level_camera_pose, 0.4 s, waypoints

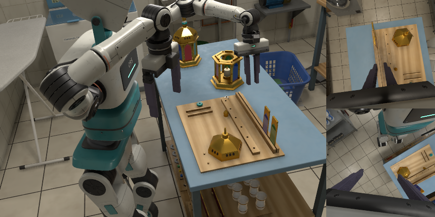R -52 580 855, 0 100 0, 50 0 87, 128. L 291 769 1221, 4 98 -21, -98 -1 -19, 24. Base. Camera 982, -6 58 81, 99 10 0
R487645464500600500550500587128 L573692555504598479402499481024 B500500500

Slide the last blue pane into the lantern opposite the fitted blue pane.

L581695528505597475402500482024
